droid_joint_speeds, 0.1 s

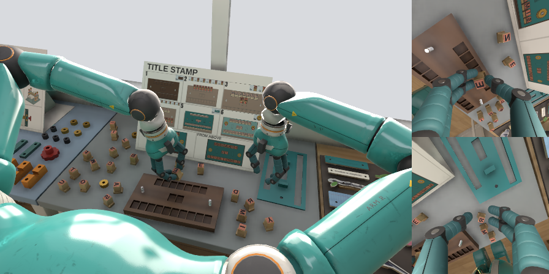R joints 122 80 -80 113 -75 89 -1, 477 -222 904, 0 -1 -100, -48 -88 0, 27, tips 0 -23 146, 12 22 146, -12 22 146. L joints 137 58 -93 121 -83 64 60, 440 21 887, 16 -19 -97, 83 -51 24, 13, tips 0 16 145, 12 -13 146, -12 -15 147. Torso joints 355. Base. Camera -77 -196 1451, 76 19 -63, 25 -97 1

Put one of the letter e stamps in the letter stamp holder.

[0.01, 0.00, 0.01, 0.00, 0.01, 0.01, 0.01, 0.78, 0.000, 0.000, 0.000, 0.000, 0.000, 0.000, 0.000, 0.000, 0.000, 0.00, -0.10, -0.19, 0.09, -0.30, -0.27, 1.03, 0.91, 0.000, 0.000, 0.000, 0.000, 0.000, 0.000, 0.000, 0.000, 0.000, -0.004, 0.000, 0.000, 0.00]
